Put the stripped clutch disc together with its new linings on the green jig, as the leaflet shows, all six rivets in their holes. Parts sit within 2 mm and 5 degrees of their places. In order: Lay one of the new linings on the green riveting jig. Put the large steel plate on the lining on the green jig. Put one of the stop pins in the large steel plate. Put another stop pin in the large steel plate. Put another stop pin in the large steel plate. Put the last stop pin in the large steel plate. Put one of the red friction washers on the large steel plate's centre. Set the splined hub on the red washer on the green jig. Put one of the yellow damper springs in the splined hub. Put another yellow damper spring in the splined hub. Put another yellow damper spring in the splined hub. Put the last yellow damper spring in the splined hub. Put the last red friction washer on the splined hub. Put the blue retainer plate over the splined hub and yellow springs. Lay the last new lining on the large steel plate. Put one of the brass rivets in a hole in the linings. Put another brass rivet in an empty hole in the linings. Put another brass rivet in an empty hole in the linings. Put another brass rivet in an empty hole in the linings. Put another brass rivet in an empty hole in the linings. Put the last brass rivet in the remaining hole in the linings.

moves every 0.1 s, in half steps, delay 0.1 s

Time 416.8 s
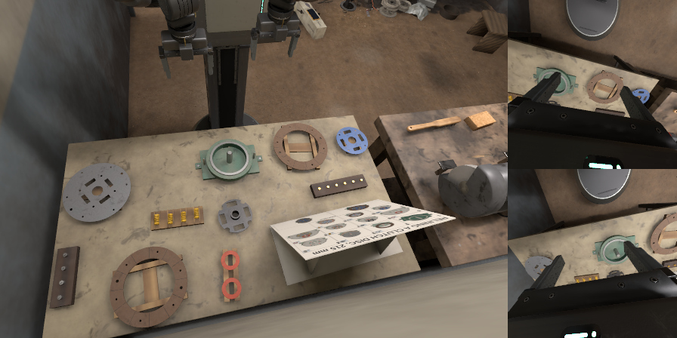C563 R467646400500600500597500523110e406572385 L528643422500600500597500523110e587549433

hold
B500500494
B500500480
B500500461
R496500500 B500500446
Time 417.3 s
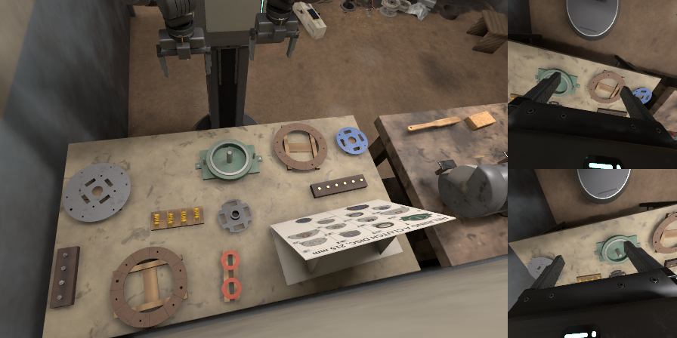C563 R464646401500600500598500519110e404572386 L526643421500600500598500519110e586549432

L494500500 B500500437
R494500502 B500500438
B500500446
B500500461
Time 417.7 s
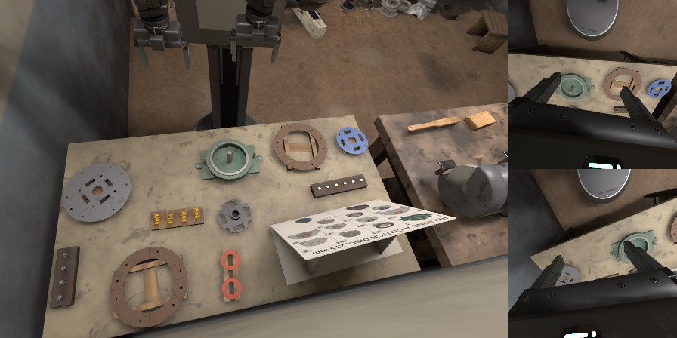C563 R447646407501600500600499502110e388572403 L512643416500600500600500502110e574550417

B500500480
R506500499
R506500497 L504500499
hold
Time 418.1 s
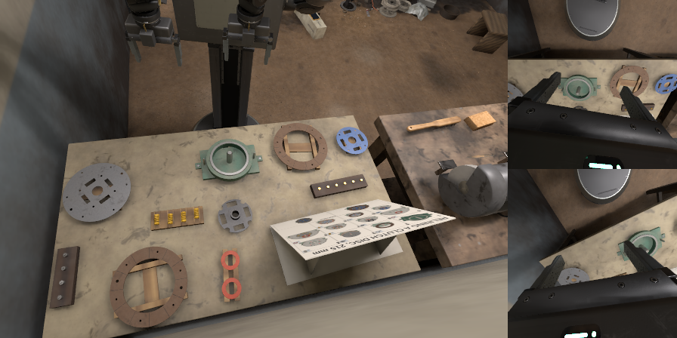C563 R443646410500600500600500497110e381572411 L508643415500600500600500497110e568550411

hold
hold
R487512484500504500483e491498507 L515512490500496500483
R476524463500510500466e482494517 L533526477500490500467
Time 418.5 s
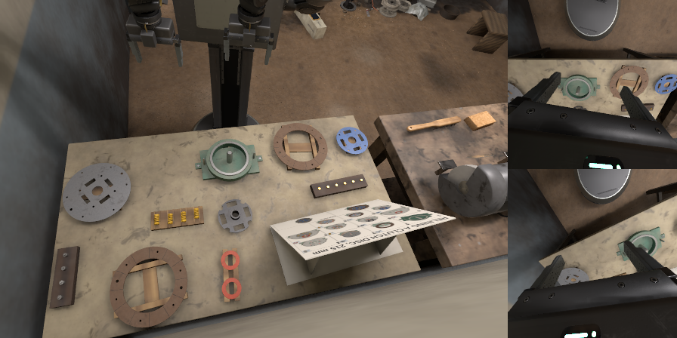C563 R444646410500600500600500497110e382572410 L508643415500600500600500497110e568550411

R465534445500524500500e477492522 L551540464500476500500
R459540436500540500475e479492522 L560546456500462500461
R455542434500550500500e484494517 L562548456500452500500
R456540438498554500500e487506506 L558548456500448500478
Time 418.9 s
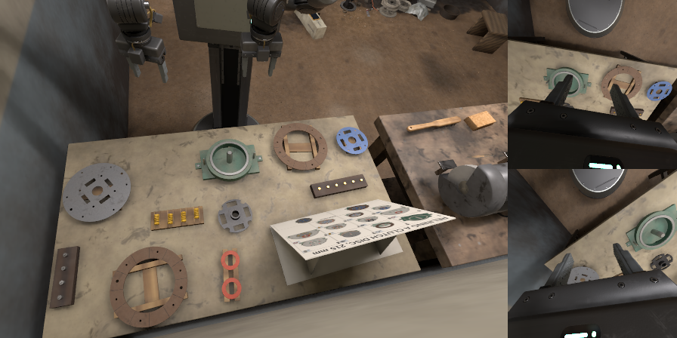C563 R436654398500600500597500477074e378571414 L519651408500600500599500516063e576555407

R456538440498556500500e485522494 L558546458500446500500
R456540440498556500500e484534488 L558546458500446498500
R456540438500556500500 L558546458500446498500
R458540438500556500500 L556546459500448500500
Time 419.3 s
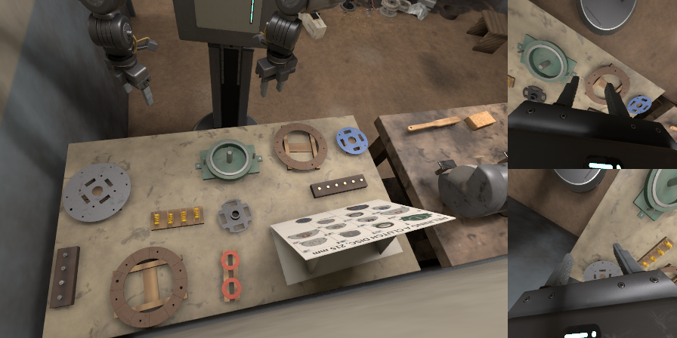C563 R427662386500600500581500442074e375574413 L531661399500600501585500552048e586563403

R460540440500556500500 L558546456498448500500
R460540440498556502500 L558546458498446500500
R460538440498556502500 L558546458498446498500
R458538440498556500500 L558546458500448500500e540538500
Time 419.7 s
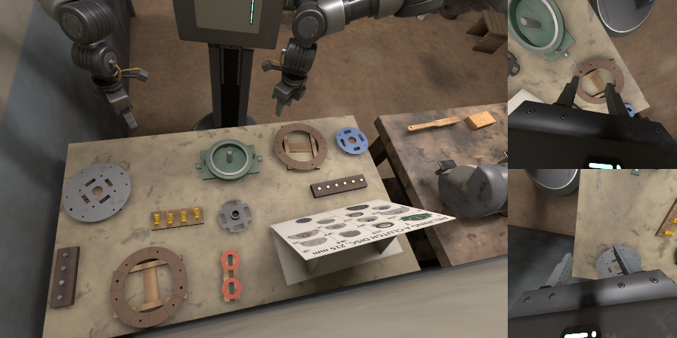C563 R419670373500600500552500415074e373582410 L542670390500600500560500580048e596573401

R458540440498554500500 L558546458500448500500
R458540440500556500500 L558546458500446500500
R460540440500556500500 L556546459500446498500
R460538440498554500500 L558546456498446498500
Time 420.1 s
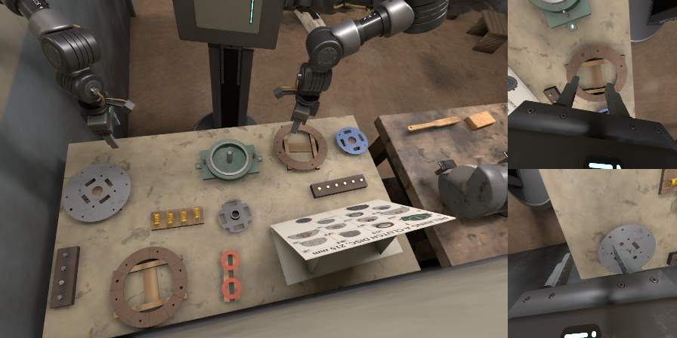C563 R410678361500600501516500401074e373589406 L554680382500600501526499596048e604581401

R460540440498554500500 L556548459498448500500e539556502
R460540440498556500500 L557550461498446500500e537560502
R462542439500556500500 L555552461500446500500e531556501
R462544441500554500500 L551554462500448500500
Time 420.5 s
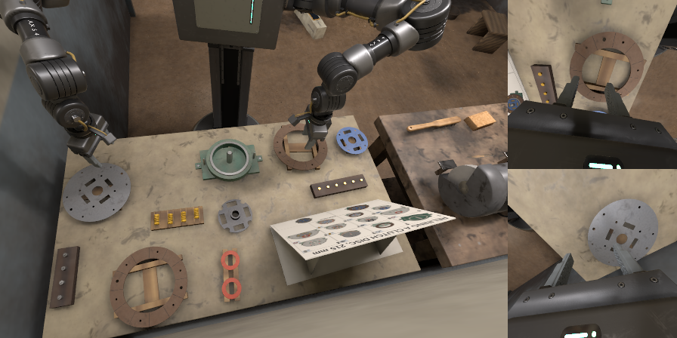C563 R402686349500600500477500403074e376597402 L566690373500600500488500599048e612592401

R463546443498554500500 L547562464500456500500
R463550443498554500500 L542566469498464498500
R465558447498548500500 L529560479498478498500e512556496
R468564452498540502500 L515546490498490500500e508548497
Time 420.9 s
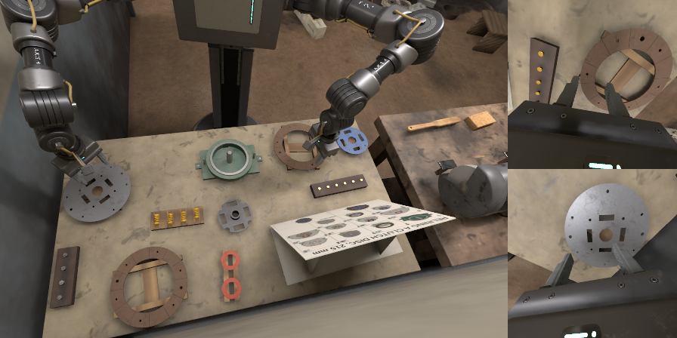C563 R394696337501600500442501418074e382606396 L575703366500600500460500592048e616602401

R479560467500524502500 L506526497
R491548481500510500500
R497528492 L500500502500500500500
R500510498498500500500 L498498502
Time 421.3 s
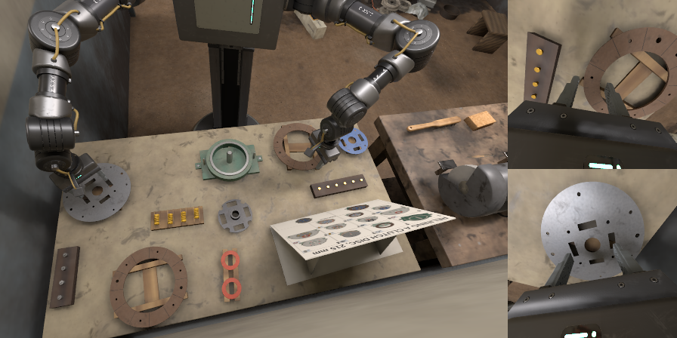C563 R390707331500600501431501428074e391617390 L576708366500600500458500591048e617608400

hold
hold
hold
L498514500
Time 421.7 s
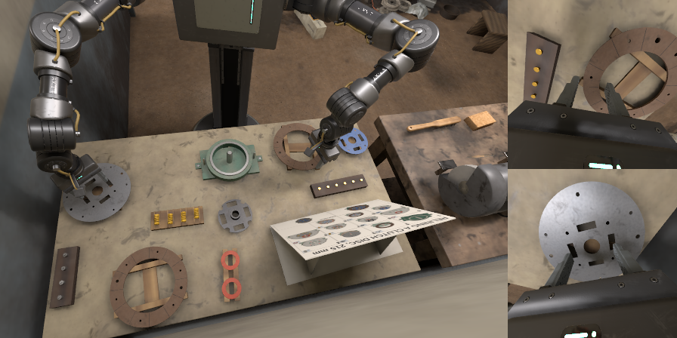C563 R390708331500600500431500428074e391618390 L576707366500600500458500591048e617608400

L498526498500502500500
L498532500
L500528498
L500522500
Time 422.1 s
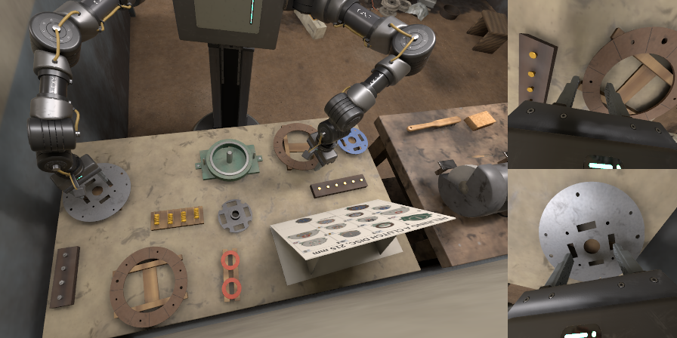C563 R390708331500600500431500428074e391618390 L576712366500600500459499591048e616611399

L500512500
L500506502
hold
hold
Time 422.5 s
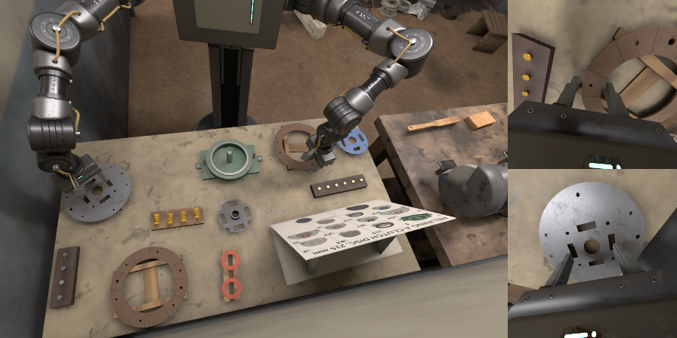C563 R390708331500600500431500428074e391618390 L576715366500600500459500591048e616613399

L500500500500500500460
L500500500500500500460
L500498500500500500460
L500498500500500500464
hold
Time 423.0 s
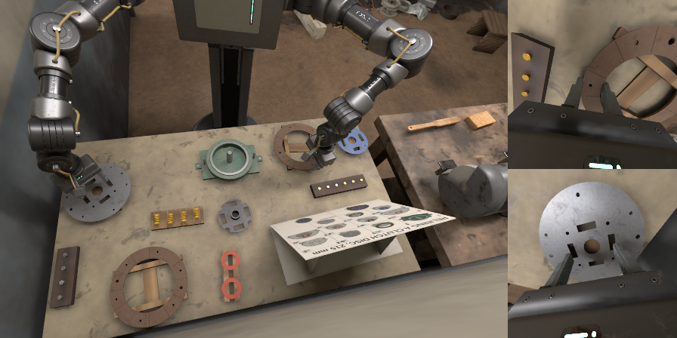C563 R390708331500600500431500428074e391618390 L576715366500600500459499591033e616613399

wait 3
L498488500
L498472500
L498448500500502500500
L492428499
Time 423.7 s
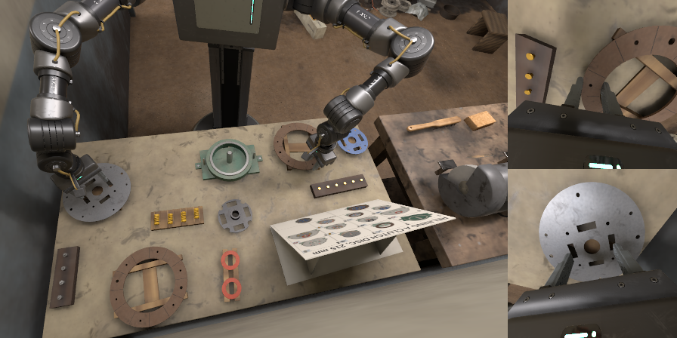C563 R390708331500600500431500428074e391618390 L576713365500600500459500591032e616612399

L464420492500504500500
L430426481500508498500
L398448470500512498500e418462452
L381470464500512500500e400474445
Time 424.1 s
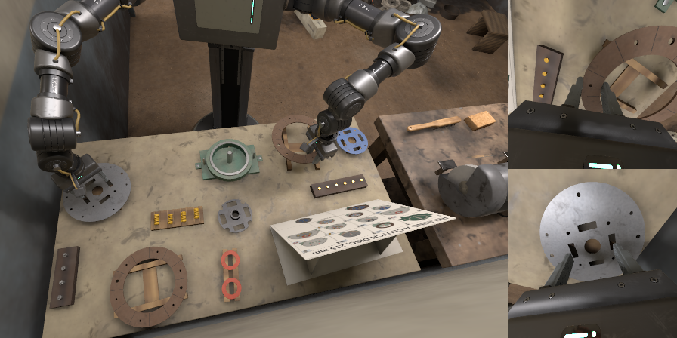C563 R390707331500600500431500428074e391618390 L569698364500600499462501592032e612603398

L375490463500512500500
R500500500 L375496463498512500500
L375500465498512500500
L375498463498512500500
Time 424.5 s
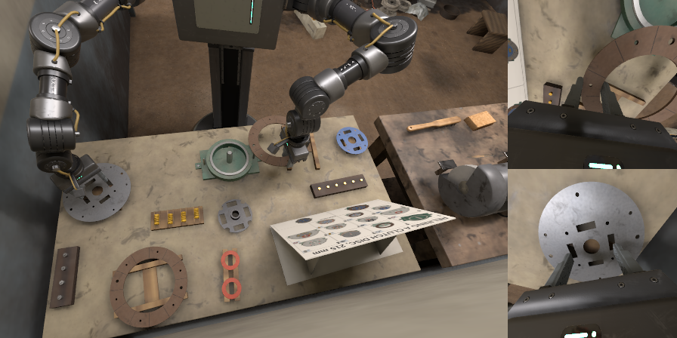C563 R390708331500600500431500428074e391618390 L544695356501600499470502595032e591600387

L375498465498512500500
L375500465498512500500
L386500468498510500500
L400504471498508500500
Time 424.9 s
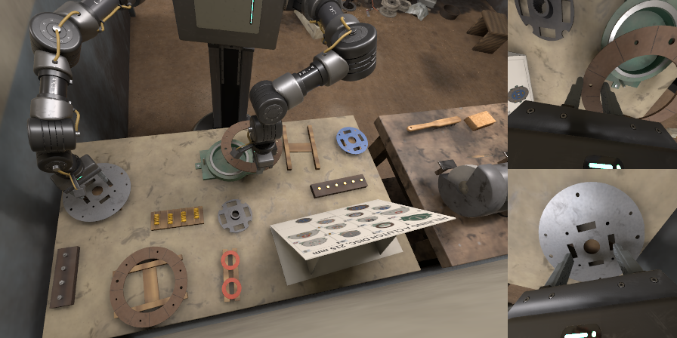C563 R390708331500600500431500428074e391618390 L519695349501600497478503597032e566602381

L426512479
L453518487500504502500
L479514493500502502500
hold
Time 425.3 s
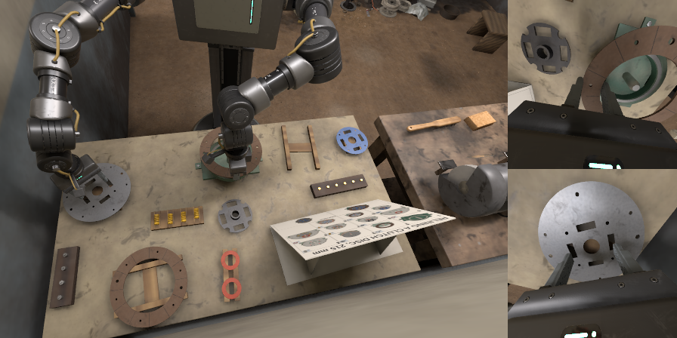C563 R390708331500600500431500428074e391618390 L502697344501600497482503598032e549605380

hold
hold
hold
L502518502
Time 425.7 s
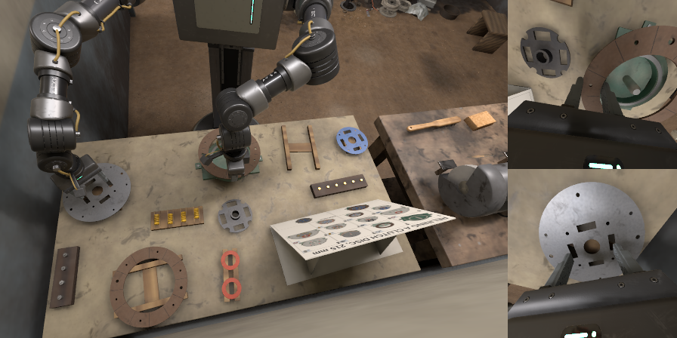C563 R390708331500600500431500428074e391618390 L502698344500600496482504598032e548606380

L502536502502498500500
L502544502
L500538500
L500528502
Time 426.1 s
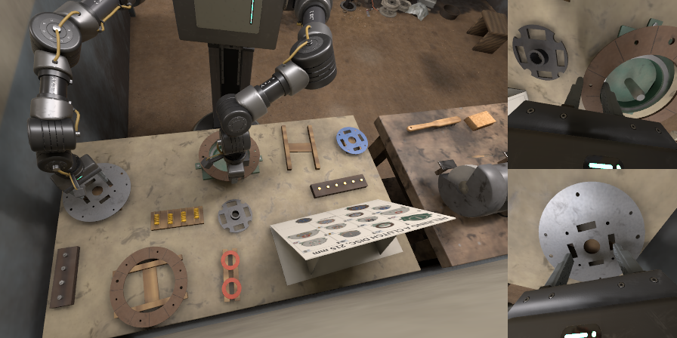C563 R390708331500600500431500428074e391618390 L502703344501600497481503598032e547610380

L500516502
L500510500
L500508500
L500506500
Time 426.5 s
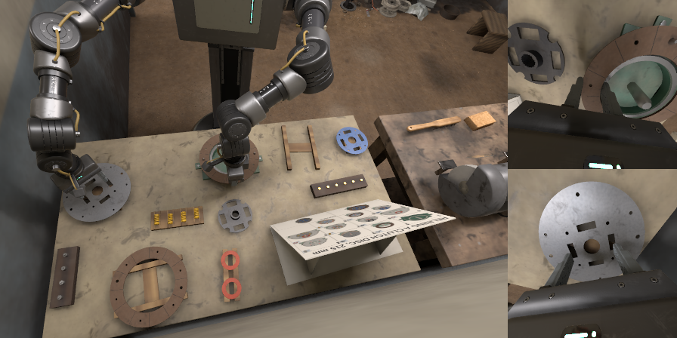C563 R390708331500600500431500428074e391618390 L502708344501600497481503598032e547613379

hold
hold
hold
R502514502 L500498500500500500510
R502526502500498500500
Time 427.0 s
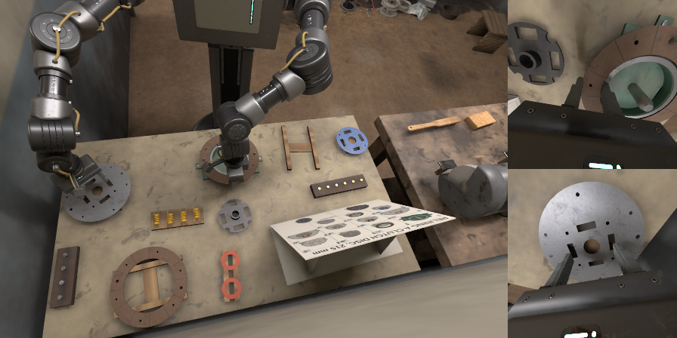C563 R390708331500600500431500428074e391618390 L502709344501600497481503598032e547614379

R502532502
R500528500
R500522500
R502514500 L502498502
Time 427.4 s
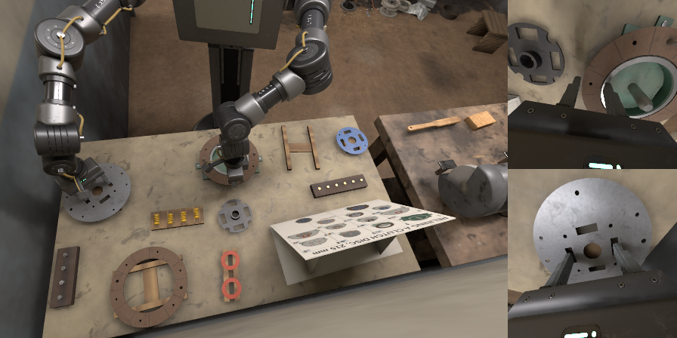C563 R390713331500600500431500427074e392622390 L502709344501600497481503598042e546614379

L502480502
R500500500500500500460 L504458501
R500500500500500500460 L515436504
R500500500500500500460 L532428509
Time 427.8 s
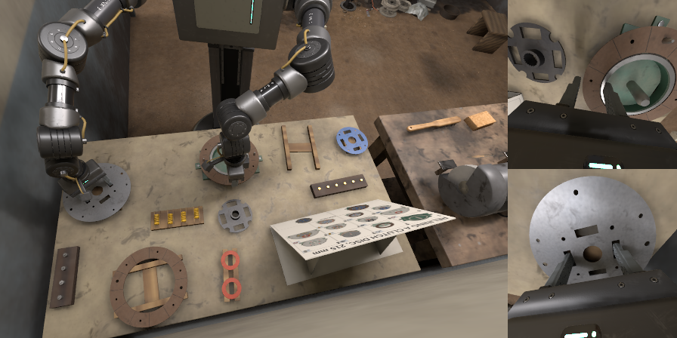C563 R390715331500600500431500427074e392623389 L502705344501600497481503598042e547611379

R502500500500500500490 L557428515e568438507
R502500500500500500490 L580438522502500502500e587442511
R502500500498500500490 L595448525504500501500
L599458527
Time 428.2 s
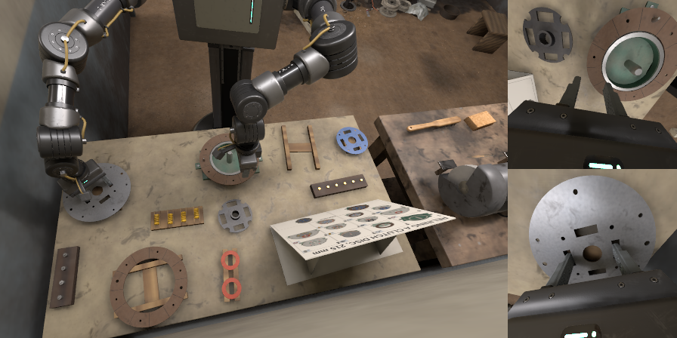C563 R390715331500600500431500428071e393623389 L513691347501600497481503598042e560599381

L593466526504500499500
R500500500500500500500 L587474525504500499500
L570488519
L551500514
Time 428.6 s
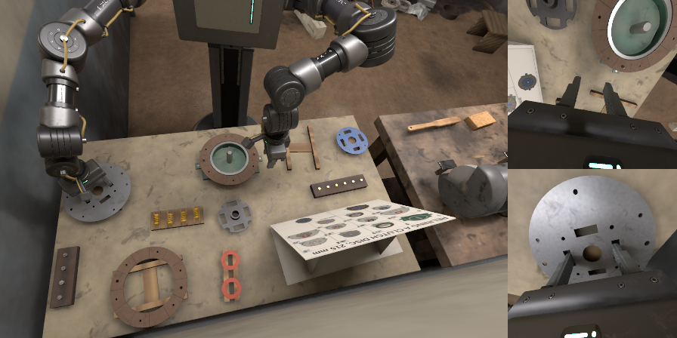C563 R390715331500600500431500427071e392623389 L532683352500600499481501598042e579593385

L525504506
L509502503
hold
hold
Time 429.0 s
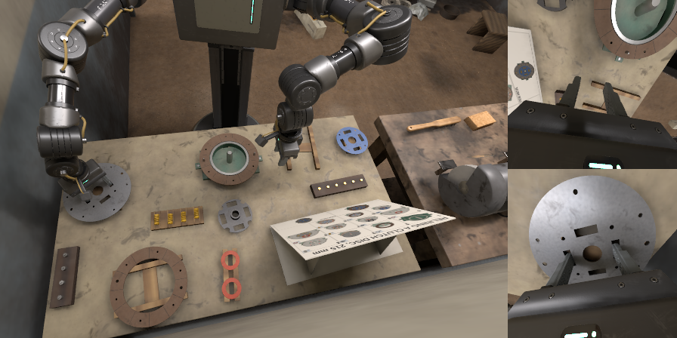C563 R390715331500600500431500427071e392623389 L538684354500600499481501598042e586593387

R500488500
R500472500
R500448500
R507428503500502500500
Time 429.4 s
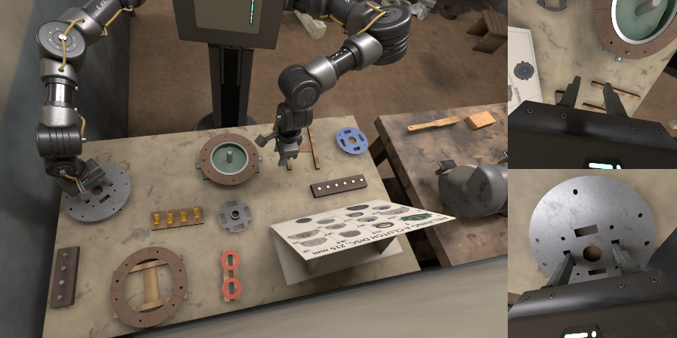C563 R390713331500600500431500427071e392622390 L538684354500600500481500598042e586593387

R532414511500506500500
R564418522500512500500
R594440532500516500500
R613464537500520500500e503464504
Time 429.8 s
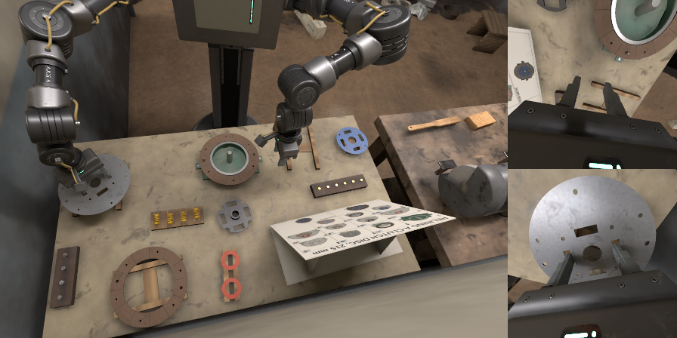C563 R396699333500600500428500430071e389611391 L538684354500600500481500598042e585593387

R624484541500520500500e521472495
R624492541500520498500e531482489
R624496541502520498500e542486485
R626496541502520498500e554488481
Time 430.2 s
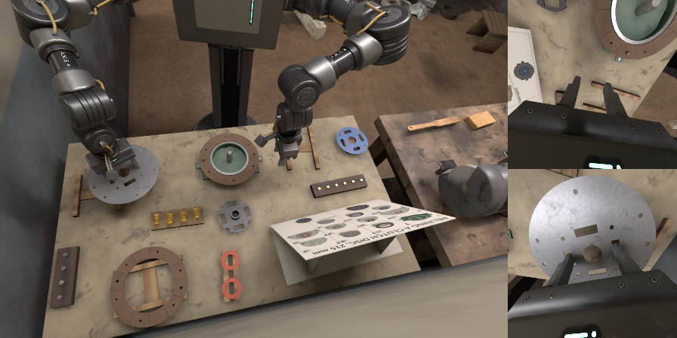C563 R419694340499600499419499442071e391606391 L538684354500600500481500598042e585593387

R622496541500520500500e560492480
R622498541500520500500e560496482
R624496541500520500500e576490482
R622496539500520500500e584492483
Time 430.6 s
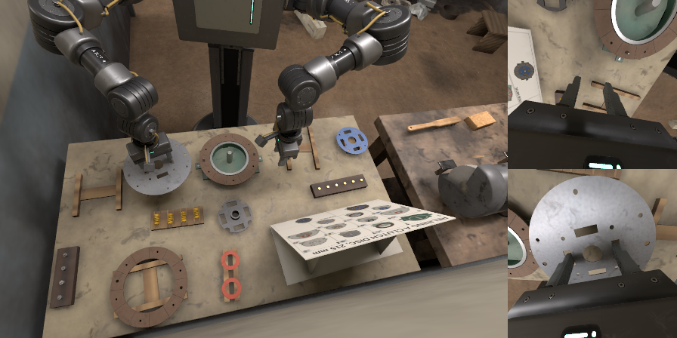C563 R445694349500600500411500454071e402604388 L538684354500600500481500598042e585593387

R622496539500520500500e585494487
R622498541500522498500e587504488
R624496541500522498500e598494495
R620496540500520500500e601490500
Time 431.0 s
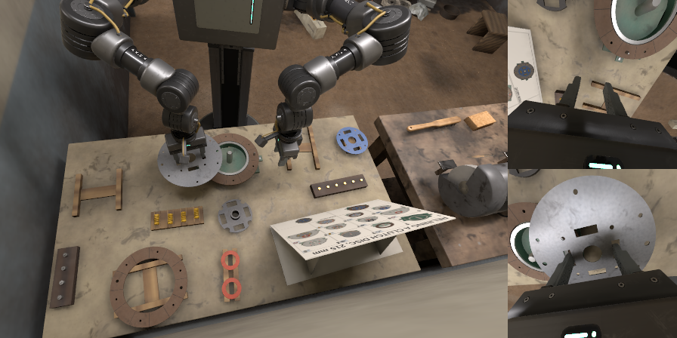C563 R469694356500600500405500468071e419604385 L538684354500600500481500598042e585593387

R609498537500514500500e594500503
R596502533500510500500e582510505
R569510524500506500500e559514505
R545516515e541514504
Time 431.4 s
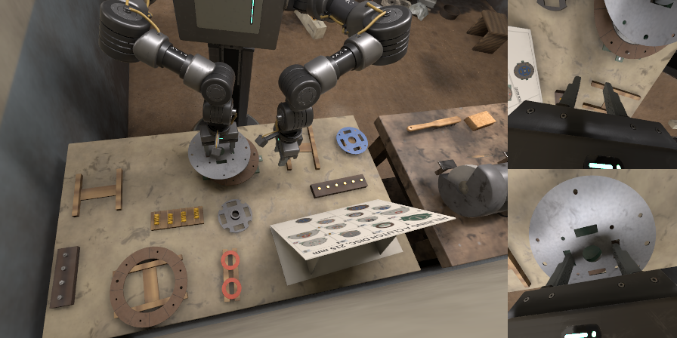C563 R492695364500600500402500480071e439604385 L539684354500600500481500598042e585593387

R519512507e518512501
Re506502501
hold
hold
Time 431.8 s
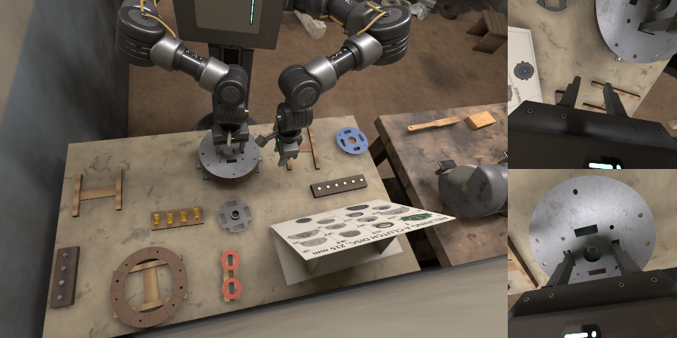C563 R498698366500600500402500481071e445606385 L538684354500600500481500598042e585593387

hold
hold
R500516500
R500536500
R498546502
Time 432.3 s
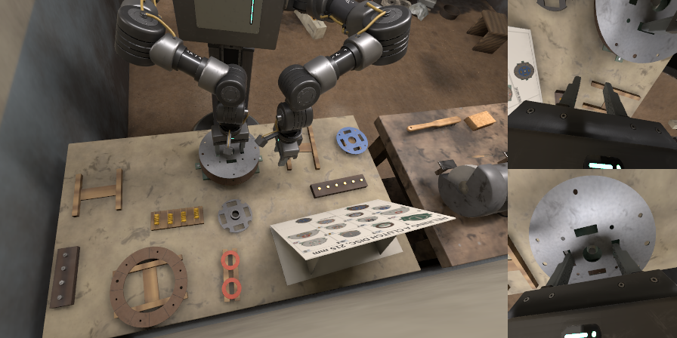C563 R498698366500600500402500481071e445607385 L538684354500600500481500598042e585593387

R498540500
R500528500
R500516502
R500508500
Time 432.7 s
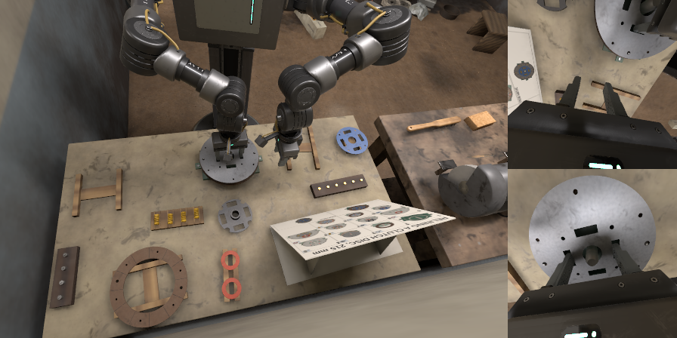C563 R498707366500600500402500481071e445613385 L538684354500600500481500598042e586593387

R500508500500500498500
hold
hold
hold
